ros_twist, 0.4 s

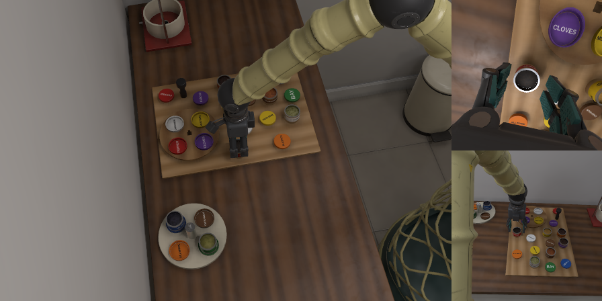R 689 -487 69, -1 0 -100, -33 -94 0, 64. Base. Camera 974 216 1341, -16 -47 -87, -91 41 -5

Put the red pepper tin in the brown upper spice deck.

twist: {linear: {x: -0.001, y: -0.002, z: -0.057}, angular: {x: 0.00, y: 0.00, z: 0.00}}
gripper: {position: 0.064}
cmd_vel: {linear: {x: 0.000, y: 0.000}, angular: {z: 0.000}}
